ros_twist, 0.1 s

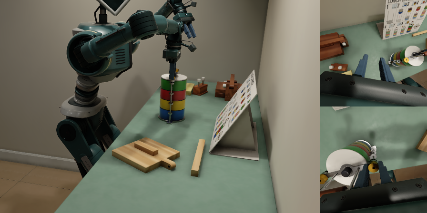R 364 -49 224, 0 1 -100, 1 -100 -1, 25. L 399 285 362, 52 -30 -80, -50 -87 0, 30. Base. Camera 602 -1523 590, -18 93 -32, 98 20 4

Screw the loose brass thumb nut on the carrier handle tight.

right_twist: {linear: {x: -0.006, y: -0.008, z: -0.001}, angular: {x: 0.00, y: -0.03, z: -2.04}}
right_gripper: {position: 0.017}
left_twist: {linear: {x: 0.000, y: 0.000, z: 0.000}, angular: {x: 0.00, y: 0.00, z: 0.00}}
left_gripper: {position: 0.030}
cmd_vel: {linear: {x: 0.000, y: 0.000}, angular: {z: 0.00}}
